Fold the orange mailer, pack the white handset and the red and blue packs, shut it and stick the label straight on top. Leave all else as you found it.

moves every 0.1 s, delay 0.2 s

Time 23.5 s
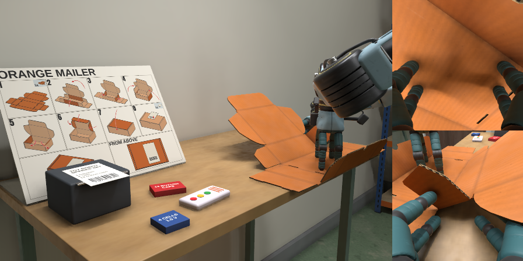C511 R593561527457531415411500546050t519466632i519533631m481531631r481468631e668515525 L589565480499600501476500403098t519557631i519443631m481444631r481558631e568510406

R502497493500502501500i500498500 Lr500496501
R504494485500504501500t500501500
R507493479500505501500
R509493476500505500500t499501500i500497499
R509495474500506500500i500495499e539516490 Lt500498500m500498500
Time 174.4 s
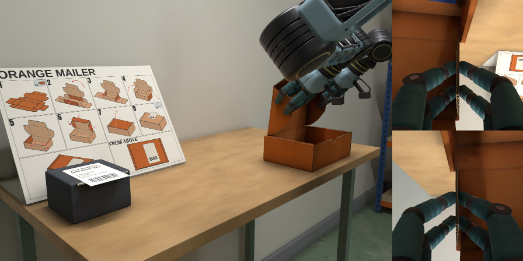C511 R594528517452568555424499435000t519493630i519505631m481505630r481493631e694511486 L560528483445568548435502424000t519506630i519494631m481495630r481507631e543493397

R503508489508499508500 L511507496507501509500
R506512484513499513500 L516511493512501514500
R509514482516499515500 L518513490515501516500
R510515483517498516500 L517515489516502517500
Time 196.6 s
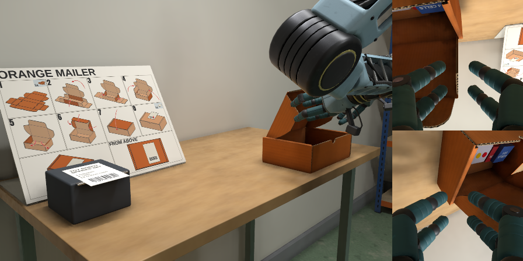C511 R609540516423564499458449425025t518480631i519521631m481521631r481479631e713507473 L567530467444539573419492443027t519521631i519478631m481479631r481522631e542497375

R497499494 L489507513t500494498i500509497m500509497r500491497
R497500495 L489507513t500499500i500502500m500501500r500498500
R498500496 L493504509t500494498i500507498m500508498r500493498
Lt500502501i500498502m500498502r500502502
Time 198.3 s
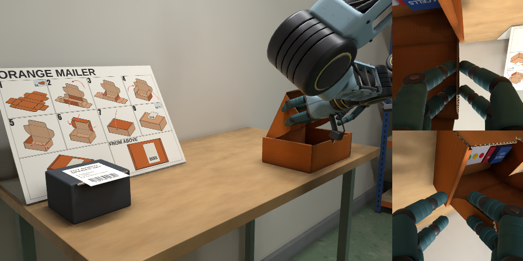C511 R607540514423564499459449425025t518480631i519521631m481520631r481479631e713507472 L561534474445539574419493442000t519508632i519492632m481492631r481509631e542497378

Lt500476486i500534476m500532477r500468478
Lt500470479i500541465m500539466r500461467
Lt500471480m500538467r500462468
Li500540466m500538468r500462469
Lt500472481
hold
L501499499500499500500
R499499498 L502499500501496498500
R498499497 L503499502503492497500
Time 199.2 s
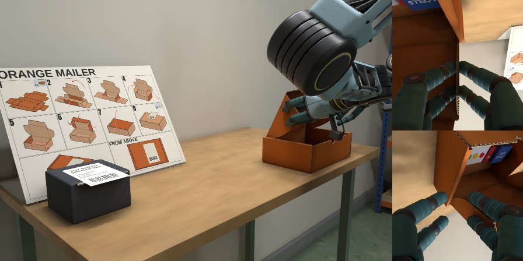C511 R607540514423564499459449425025t518480631i519521631m481521631r481479631e713507472 L561534474445539573419493442000t519506630i519494631m481495630r481507630e542497378

R496499495499500499500 L504499503504490496500
R496499495 L505499504504489495500
R495499495 L505498504503489495500
R496499495 L505499504503489496500e512509515
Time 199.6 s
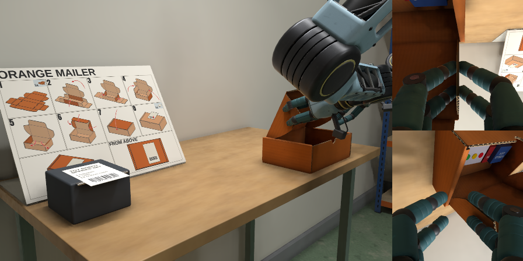C511 R606540513423564499458449425025t518480631i519521631m481520631r481479631e712507472 L562534475440539569424497435000t519506630i519494631m481495630r481507630e545499380

R498501496502500502500m500503501 L505501501504492499500
R500503496504500504500 L505503499506496502500
R502507496507500506500 L505506496507499506500
R503509495509500508500 L505509494509500508500
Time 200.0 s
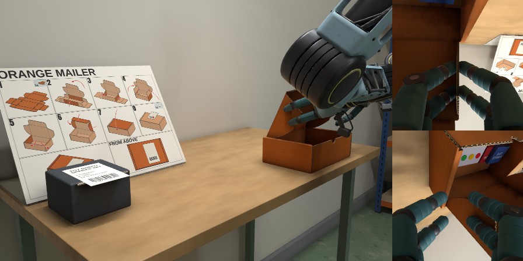C511 R605540512423564499459449425025t518480631i519521631m481519631r481479631e712508471 L563534476433539564432503427000t519506630i519494631m481495630r481507630e549503385

R504511495510500510500e509497481 L505511492510500510500
R504512495510500510500m500504502 L505512492511500510500
R506510498509500509500 L505512493511500510500
R508509502508500507500m500504501 L504512493511501510500
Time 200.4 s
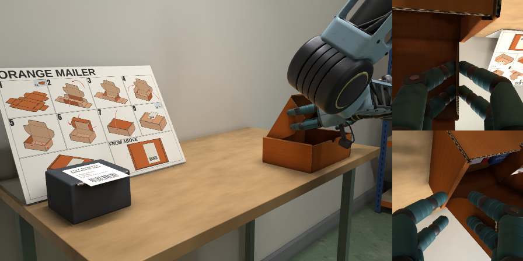C511 R606543511418557504463452420025t518480631i519521631m481520631r481479631e714507467 L564536475430528566432504427000t519506630i519494631m481495630r481507630e551505384

R512506508506500505500 L504512493510502511500
R515504512504500503500m500504500 L503512493508503511500
R512501510m500501500 L503509495505503508500
Rm500498499
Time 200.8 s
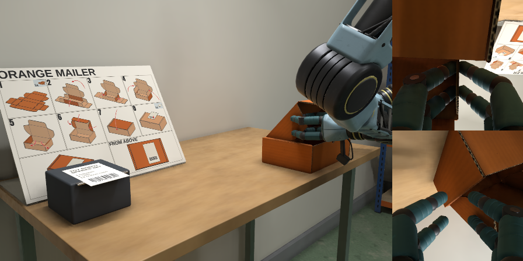C511 R609546512413548509467457416025t518480631i519521631m481522632r481479631e718505464 L566541472429508570430504428000t519506630i519494631m481494630r481507630e555507384

hold
hold
R493486505498502489500e491506508
R487473513496505477500m500499500e477514520
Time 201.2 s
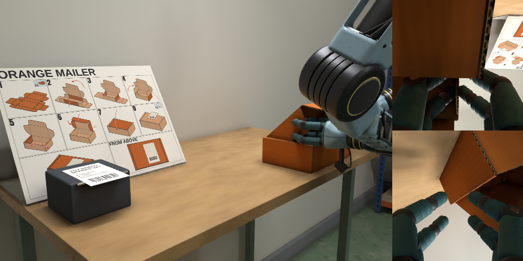C511 R611546514412547510468458415025t518480631i519521631m481522631r481479631e720503465 L566542472430502571429503430000t519506630i519494631m481495630r481507630e556508385

R483462522496508467500e460518538
R482460525496510464500
R478463519496511464500
R474468510496511464500
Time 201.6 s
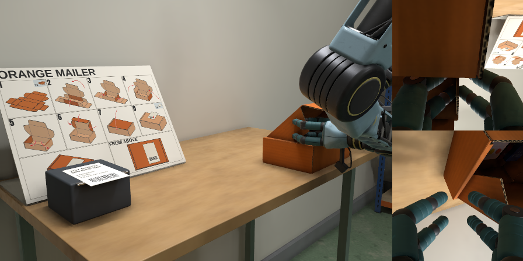C511 R607538519428568511454464419025t518480631i519521631m481521631r481479631e714507471 L566542472430502571429502430000t519506630i519494631m481494630r481507630e556508385

R466475495496510466500
R460482482496508467500
R457489472496507471500
R459493469497505475500
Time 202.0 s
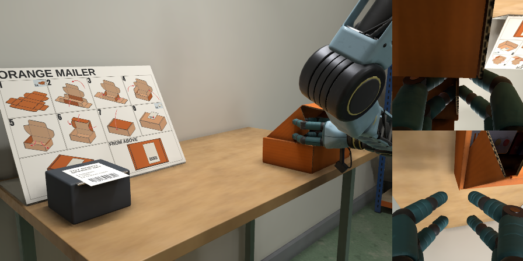C511 R598529522462592513434483427025t518480631i519521631m481520631r481479631e690509491 L566542472430502571429502430000t519506630i519494631m481495630r481507630e556508385

R469498470498503483500
R479503473
R489508477
R495509481
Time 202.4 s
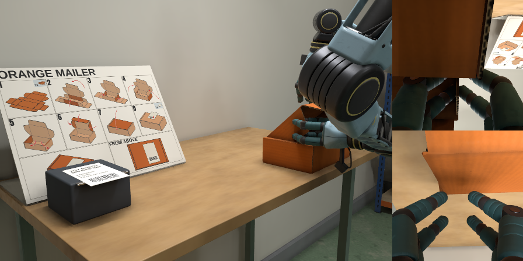C511 R585528512489599511427500432025t518480631i519521631m481520631r481479631e662506497 L566542472430502571429503430000t519506630i519494631m481494630r481507630e556508385

R500510486
R503509490
hold
R502503497
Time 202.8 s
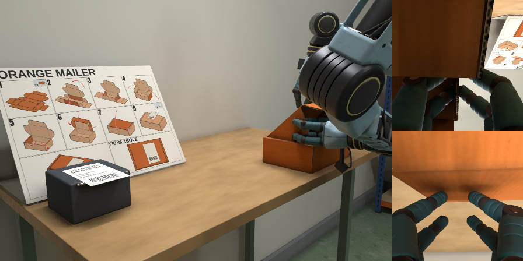C511 R583531506490599511427500432025t518480631i519521631m481520631r481479631e658506494 L566542472430502571429502430000t519506630i519494631m481494630r481507630e556508385

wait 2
Rt500499499 Lt500485492i500523486m500522486r500478487
Lt499500500i500499500m500501500r500501500
Lt500502500i500498500m500498500r500502500
Lt500504500i500496500m500496500r500504500
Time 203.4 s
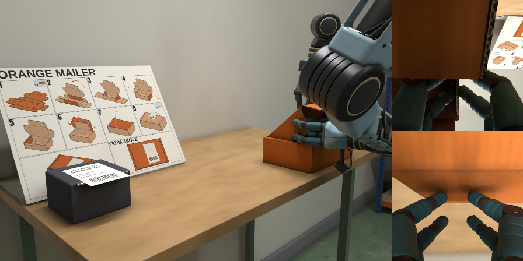C511 R584532505490599510427500432024t518479631i519520631m481520631r481479631e659507494 L566542471430502571429503430000t519507630i519494631m481494630r481507630e556508384

Lt500510500i500489500m500489500r500510500
Ri500502501 Lt500511500i500488500m500487500r500513500
Lt500510500i500491500m500491501r500508501
Lt500503500i500496500m500496500
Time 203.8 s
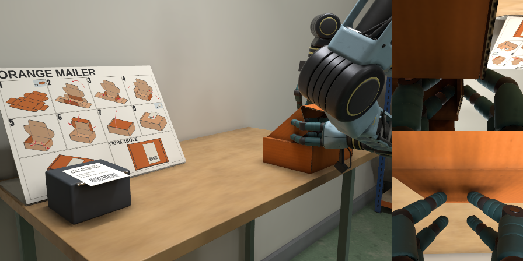C511 R584532505490599510427500432025t518479630i519520631m481520631r481479631e659507494 L566542472430502571429503430012t518515631i519487631m481487631r481514630e556508384

hold
Ri500502501 Lt500498500r500499500
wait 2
L506499492
L512499484500499500500
Ri500503501 L515498476498498498500e501502491
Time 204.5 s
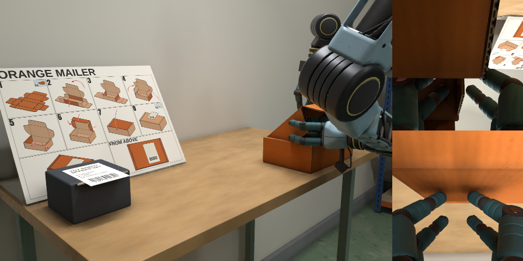C511 R584532505490599510427500432025t518479630i519520631m481520631r481479631e659507494 L566542472430502571429503430023t518519631i519481631m481481631r481520631e556508384

L513497471495496495500
L504495464488493488500
L496492458482489481500
L492485460477489476500
